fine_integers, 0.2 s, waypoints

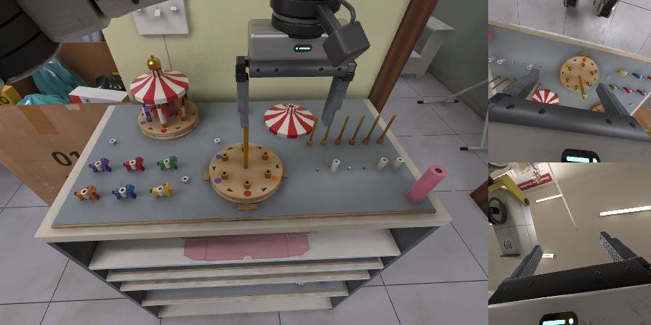R 240 -285 463, -81 29 52, -25 -96 14, 110. L 397 -70 219, 0 0 -100, 0 100 0, 110. Base. Head -2 48. Camera 119 -2 432, 67 -2 -74, -3 -100 0
24007,-28528,46265,-14239,3647,25963,11000,39708,-7042,21935,-8,31411,3,11000,0,0,0,-270,8380

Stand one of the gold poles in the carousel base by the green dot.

24482,-24503,42537,-16680,6460,24028,11000,39705,-7032,21909,-6,31416,-1,11000,-6,-2,2,-293,8376
